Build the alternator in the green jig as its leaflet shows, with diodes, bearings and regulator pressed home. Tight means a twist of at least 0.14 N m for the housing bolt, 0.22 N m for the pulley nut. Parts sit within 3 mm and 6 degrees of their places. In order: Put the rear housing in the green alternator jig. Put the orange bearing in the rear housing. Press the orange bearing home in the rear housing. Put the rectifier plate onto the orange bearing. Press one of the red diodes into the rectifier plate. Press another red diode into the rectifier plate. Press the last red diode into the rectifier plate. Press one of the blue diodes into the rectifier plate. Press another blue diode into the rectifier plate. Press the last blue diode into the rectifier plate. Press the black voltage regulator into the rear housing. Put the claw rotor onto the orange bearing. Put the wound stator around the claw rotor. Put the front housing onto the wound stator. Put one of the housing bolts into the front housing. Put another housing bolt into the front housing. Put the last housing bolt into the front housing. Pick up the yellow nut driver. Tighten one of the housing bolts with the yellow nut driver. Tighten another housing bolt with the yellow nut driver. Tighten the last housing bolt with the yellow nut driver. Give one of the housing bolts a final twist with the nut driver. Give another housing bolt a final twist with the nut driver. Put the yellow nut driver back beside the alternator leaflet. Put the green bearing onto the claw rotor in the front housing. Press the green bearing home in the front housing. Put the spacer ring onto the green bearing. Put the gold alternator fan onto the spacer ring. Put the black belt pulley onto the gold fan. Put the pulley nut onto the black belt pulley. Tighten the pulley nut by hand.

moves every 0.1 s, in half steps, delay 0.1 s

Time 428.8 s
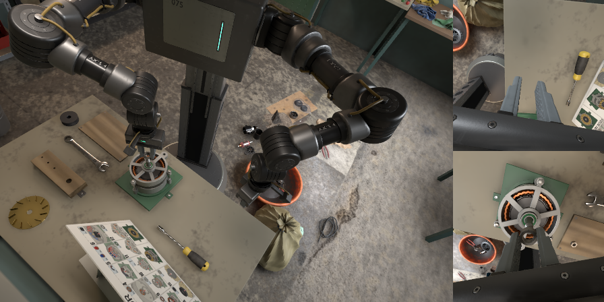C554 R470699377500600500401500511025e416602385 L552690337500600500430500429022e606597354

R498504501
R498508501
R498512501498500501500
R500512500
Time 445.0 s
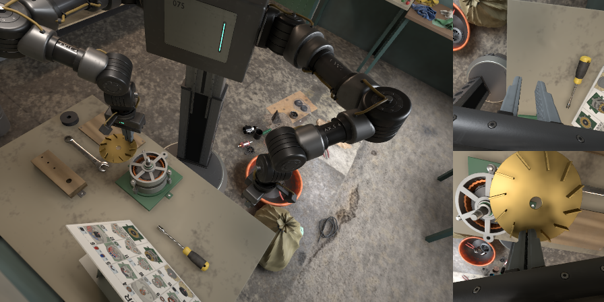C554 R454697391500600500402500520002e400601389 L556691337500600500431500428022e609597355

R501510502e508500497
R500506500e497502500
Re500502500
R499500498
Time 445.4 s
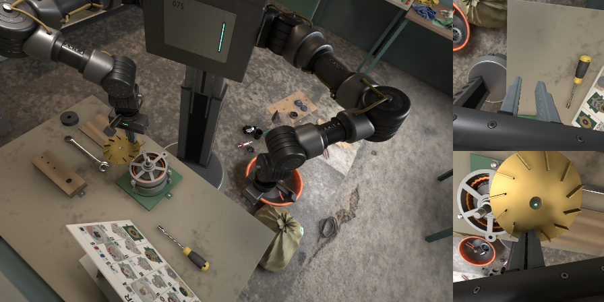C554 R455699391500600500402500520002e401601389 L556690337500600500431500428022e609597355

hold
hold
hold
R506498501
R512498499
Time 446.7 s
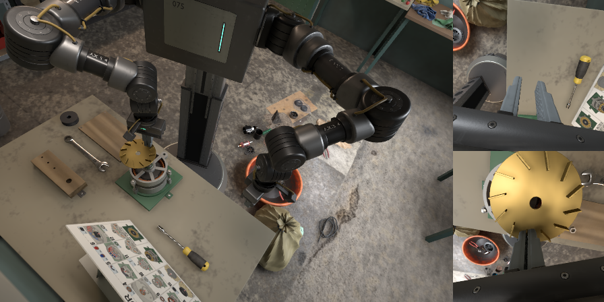C554 R471699388499600500402499520002e419603382 L556690337500600500431500428022e609597355

R528498494
R516498495
R507500500
hold
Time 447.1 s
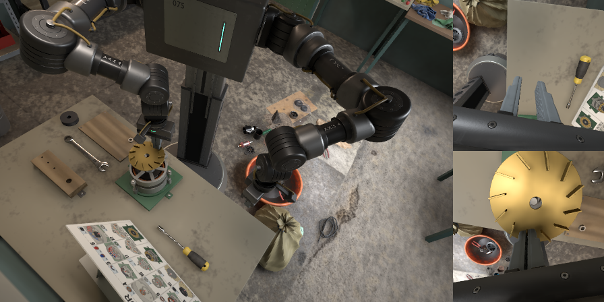C554 R477699387499600500402499520002e423602381 L556690337500600500431500428022e609597355

hold
hold
hold
R500502500
R500508500
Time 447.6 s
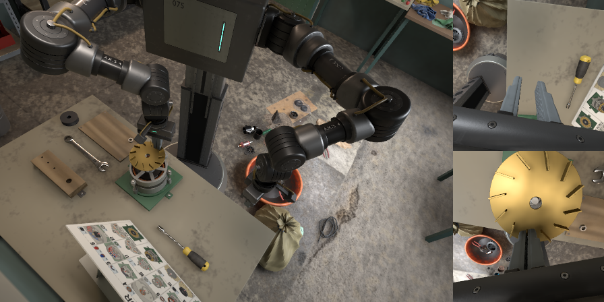C554 R477699387500600500402500520002e423602381 L556690337500600500431500428022e609597355

R500510500498500501500
R500512500
R500518500
R500524500
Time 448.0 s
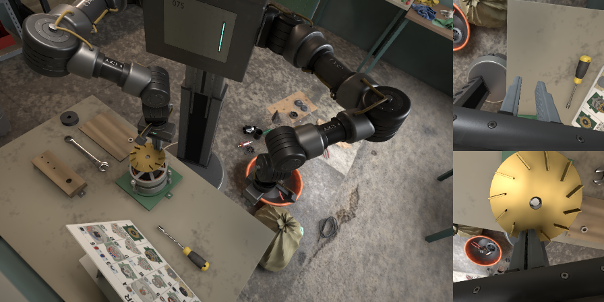C554 R477702387499600499402499520002e424605381 L556690337500600500431500428022e609597355

R500530500
R499530498
R498524501
R500516500
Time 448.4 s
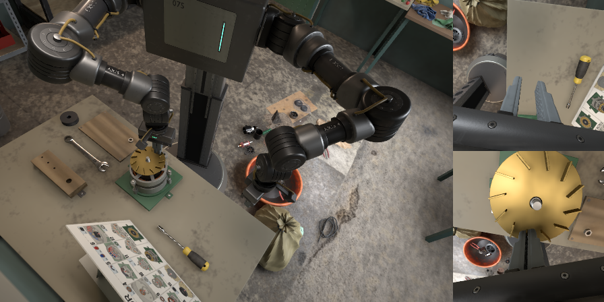C554 R477708386499600500402499520002e424610381 L556690337500600500431500428022e609597355

R501512502
R500510500
R500508500
R500506500
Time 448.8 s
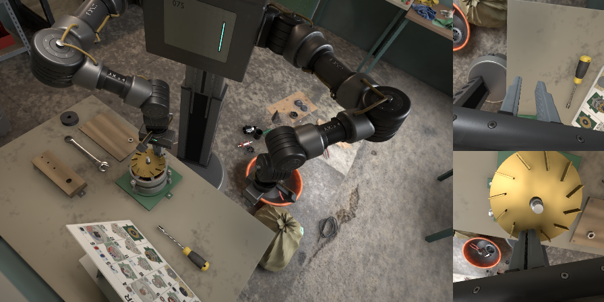C554 R477711387499600500402499520002e424612381 L556690337500600500431500428022e609597355

hold
hold
hold
R500500500500500500510
hold
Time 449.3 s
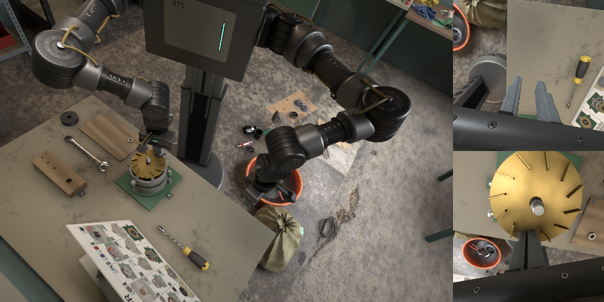C554 R477711387499600499402499520002e424613381 L556690337500600500431500428022e609597355

hold
hold
R498494501
R498484501
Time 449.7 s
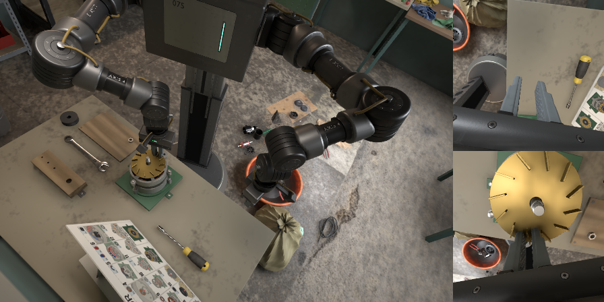C554 R477711387499600500402499520012e424613381 L556690337500600500431500428022e609597355

R498466501
R498446501
R492444506500498500540
R479460513500496500540
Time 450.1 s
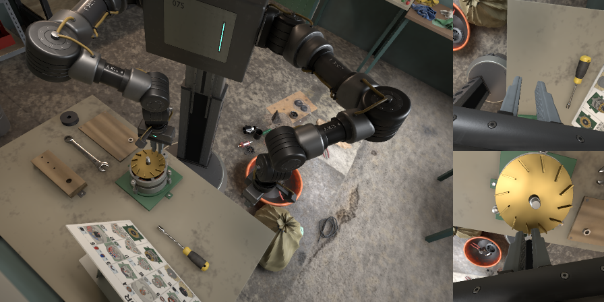C554 R475701387499600499402499519023e423605381 L556690337500600500431500428022e609597355

R459484522500494500540
R436508535500492500540e446496515
R418522543500490500536e427508522
R408528550502490499500
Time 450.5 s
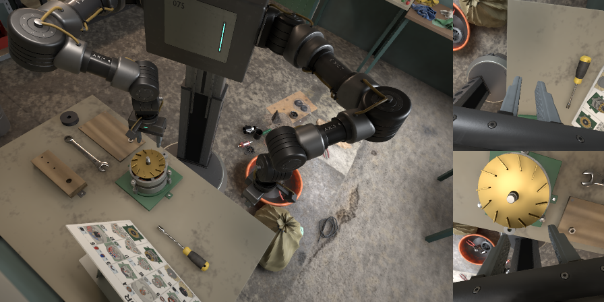C554 R462702394500600499401500513080e412604384 L556690337500600500431500428022e609597355

R405530553503488500500
R405530553501488502500
R405528553500488500500
R405528553500488500500
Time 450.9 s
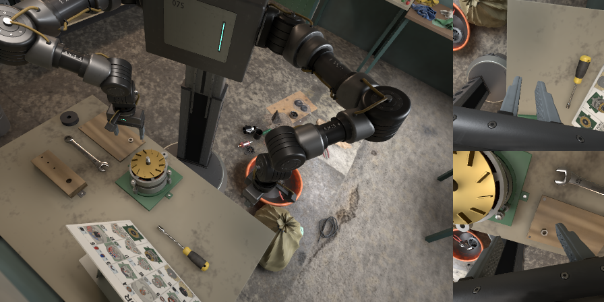C554 R444708404500600500400500505080e392610394 L556690337500600500431500428022e609597355

R403530554500488500500
R403530554500488500500e402522589
R405530553500488500500
R406528551500488500500e405530624
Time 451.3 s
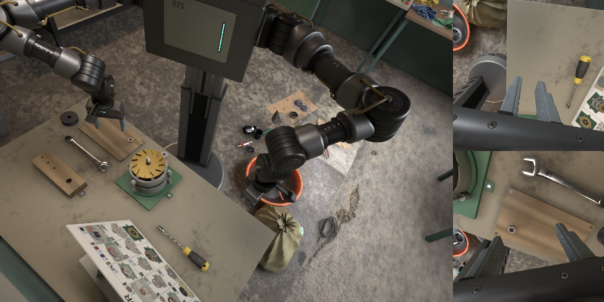C554 R422715416500600500400500495080e371616412 L556690337500600500431500428022e609597355

R403528554501490502500e406534643
R402530552501490502500e422524647
R402530552500488500500e437508648
R405528553500486500500e449498644
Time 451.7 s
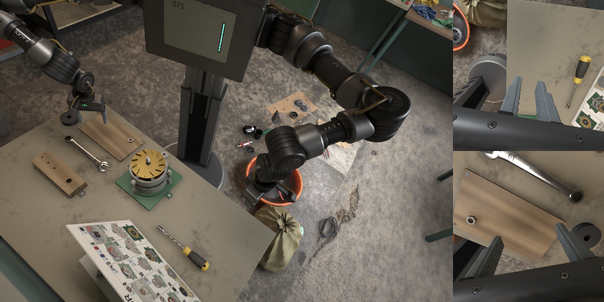C554 R402721427500600500401500488080e354620442 L556690337500600500431500428022e609597355

R405528553500488500500e465492635
R405530553498488501500e476490629
R411528551498488501500e485490615
R419524545500490500500e492494600
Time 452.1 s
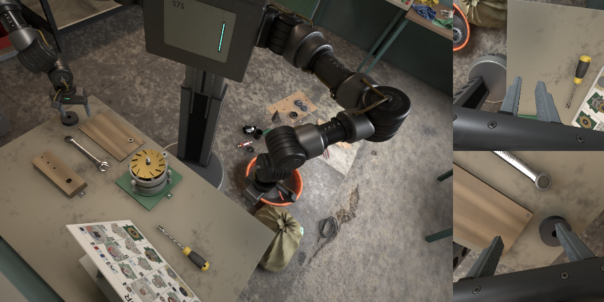C554 R385726436499600500402499480080e348619469 L556690337500600500431500428022e609597355

R438518533499492498500
R457512522500494500500
R478506511
hold
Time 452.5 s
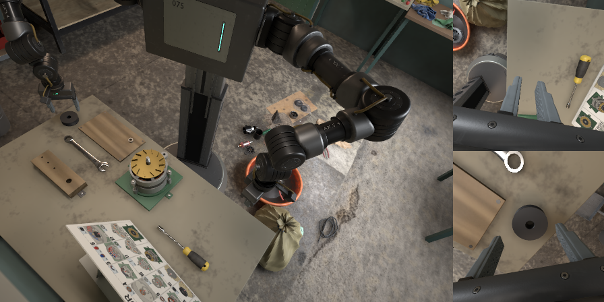C554 R375729442500600500403500476080e348618479 L556690337500600500431500428022e609597355

hold
hold
R500500500
hold
R500506500
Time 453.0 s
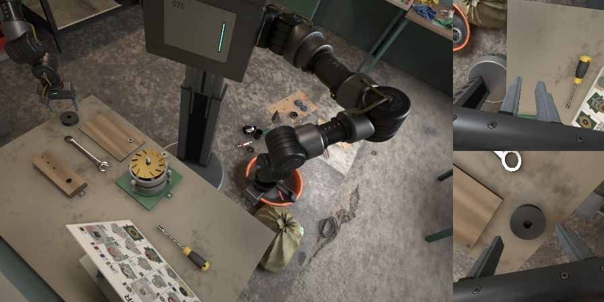C554 R375729442500600500403500476080e348618479 L556690337500600500431500428022e609597355

R500514500
R501528502
R501536502
R501536502
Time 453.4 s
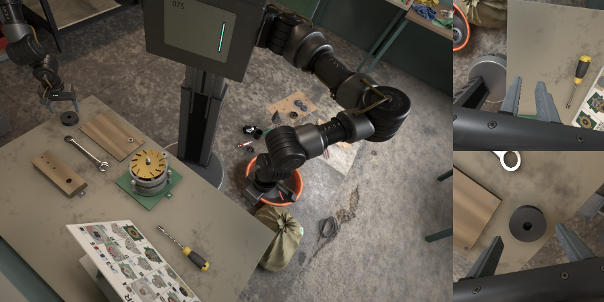C554 R375733442500600500403500476080e348620476 L556690337500600500431500428022e609597355

R500530500
R500526500
R502522499
R501518502
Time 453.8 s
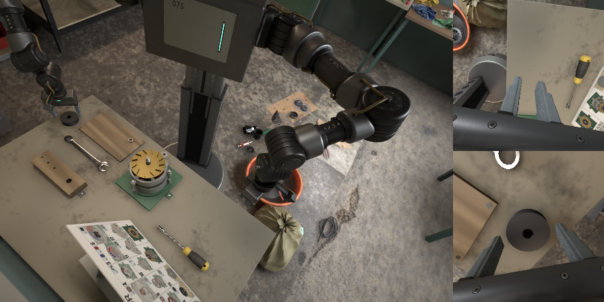C554 R375740442500600500403500476080e349623473 L556690337500600500431500428022e609597355

R500512500
hold
hold
hold
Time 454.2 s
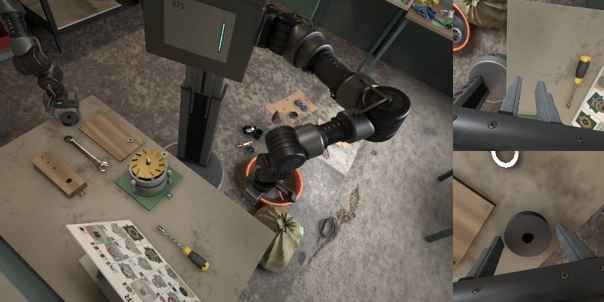C554 R375742442500600500403500476080e349624472 L556690337500600500431500428022e609597355

R500500500500500500460
R500500500500500500460
R500500500500500500460
R500500500500500500460
R500500500500500500490
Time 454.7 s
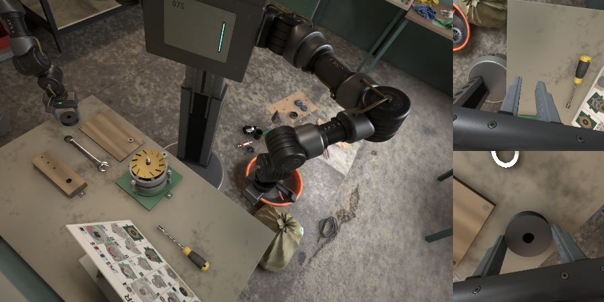C554 R375742442500600500403500476068e349624472 L556690337500600500431500428022e609597355

R500500500500500500490
R500500500500500500490
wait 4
R500488500
R502476499
R510466493
R524460485
R544460472
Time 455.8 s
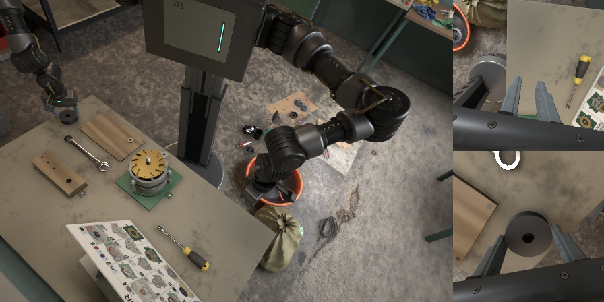C554 R376737441500600500403500476068e349622474 L556690337500600500431500428022e609597355

R562462457e503502443
R577462446e507504415
R585458440e514506398
R591454438e522504385
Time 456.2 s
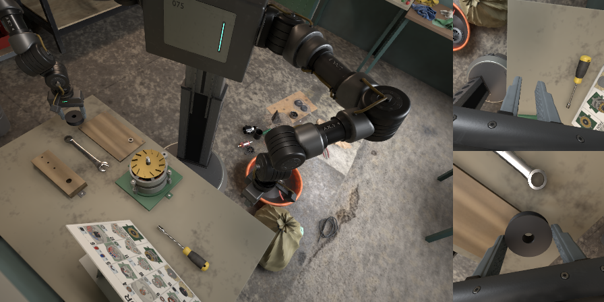C554 R390729432500600500403500476068e350623458 L556690337500600500431500428022e609597355

R591454438e531498376
R591454438e543494369
R589456439e551488371
R591454438e564482371
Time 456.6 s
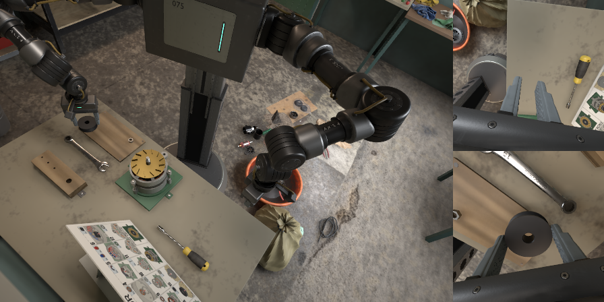C554 R411719417500600500403500476068e358622432 L556690337500600500431500428022e609597355

R589454439e575476378
R589456439e577472389
R589456439e583470400
R591454438e591450404
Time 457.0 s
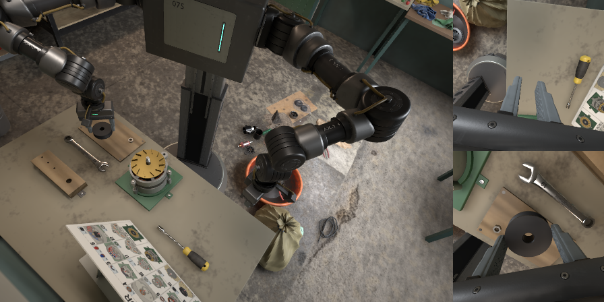C554 R427711406500600500403500476068e374616408 L556690337500600500431500428022e609597355

R589454439e595440413
R589454439e593446427
R588454441e589454442
R589454439
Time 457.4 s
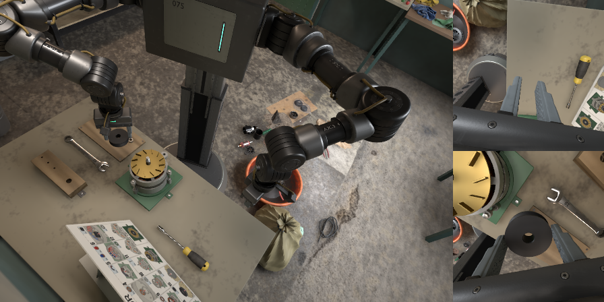C554 R445702393499600501403500476068e394605393 L556690337500600500431500428022e609597355

R588454441
R583456444
R575462450e573460474
R556476464e561458482
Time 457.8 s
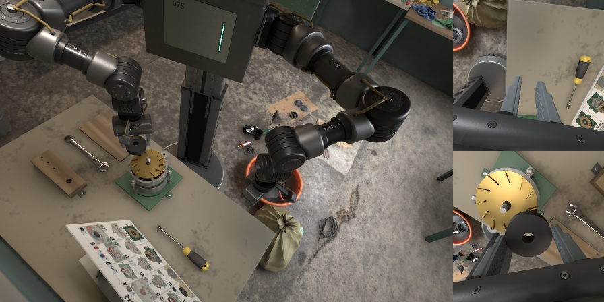C554 R465693380500600501403500476068e410598385 L556690337500600500431500428022e609597355

R535488474e545470490
R516502488
R503514498
R498518501
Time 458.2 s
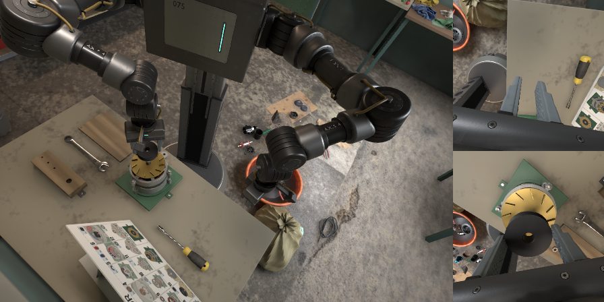C554 R470692377500600500403500476068e416596384 L556690337500600500431500428022e609597355

R498518501
R500512500
R500506500
R500502500
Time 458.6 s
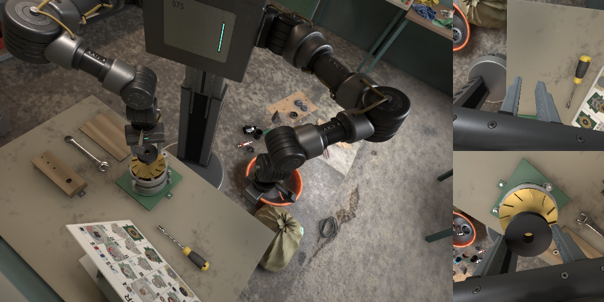C554 R470696377500600500403500476068e416598383 L556690337500600500431500428022e609597355

hold
hold
hold
hold
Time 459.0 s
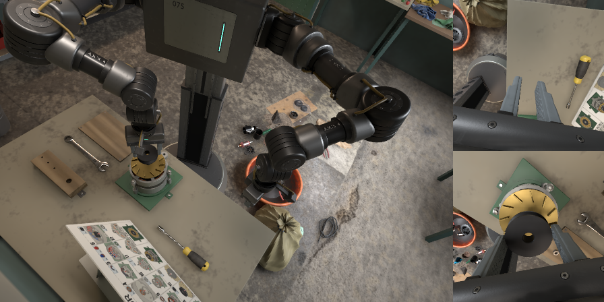C554 R469696377500600500403500476068e416598383 L556690337500600500431500428022e609597355

R501502502
R500508500
R500510500
R500510500
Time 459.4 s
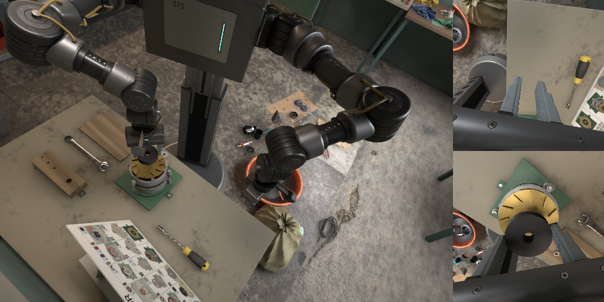C554 R470698377500600500403500476068e416600383 L556690337500600500431500428022e609597355

R500516500
R500524500
R500528500
R500528500
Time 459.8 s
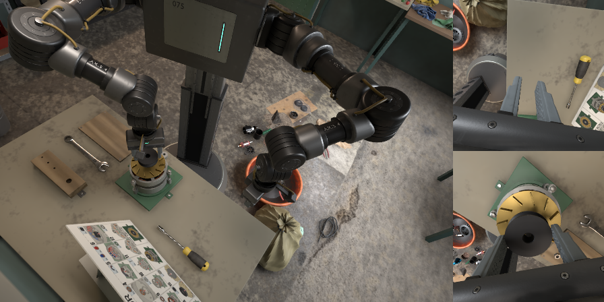C554 R470703377500600500403500476068e417604383 L556690337500600500431500428022e609597355

R500520500
R500516503
R501512502
R501510502
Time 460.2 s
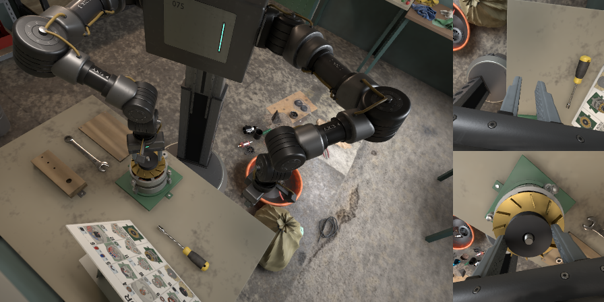C554 R470707377500600500403500476068e417607382 L556690337500600500431500428022e609597355

R500508500
hold
R500502500
hold
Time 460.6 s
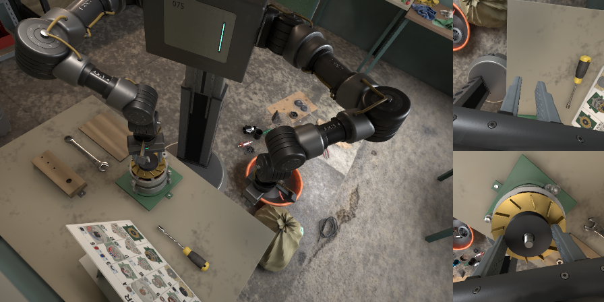C554 R470708377500600500403500476068e418608382 L556690337500600500431500428022e609597355

hold
R500502500500500500513
hold
hold
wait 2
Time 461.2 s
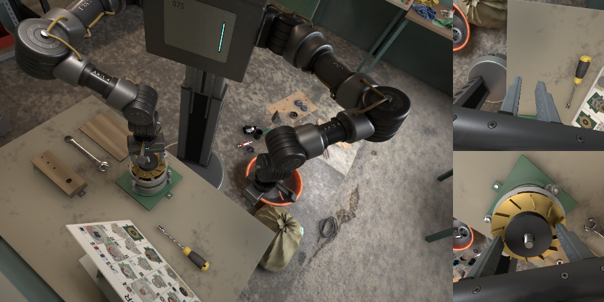C554 R470708377500600500403500476081e418608382 L556690337500600500431500428022e609597355

hold
R501494502
R501484502
R498466501
R498448501
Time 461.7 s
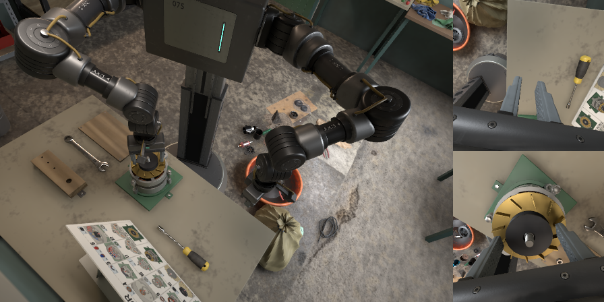C554 R470706377500600500403500476081e417606383 L556690337500600500431500428022e609597355

R495446506500500500460
R489462518500500500460
R479490535500498500460e483486507
R469518552500498500460
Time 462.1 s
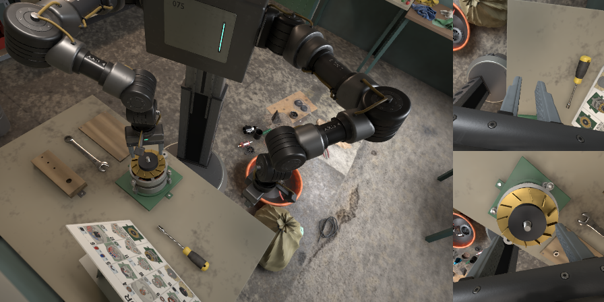C554 R467697380500600500403500476058e414600384 L556690337500600500431500428022e609597355

R458538568500498500471
R451546578
R449550582500498500500
R448550585
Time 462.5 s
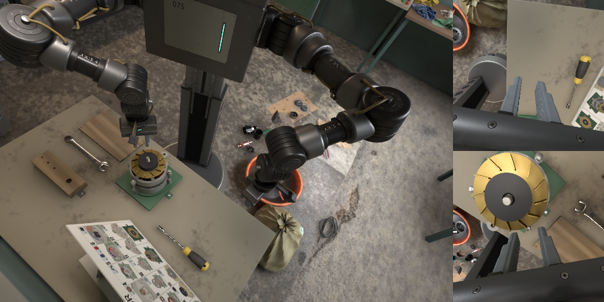C554 R458706396500600499403500474029e406608386 L556690337500600500431500428022e609597355

R450550584500498500500
R448550585501496502500
R452546580
R458540568500498500500
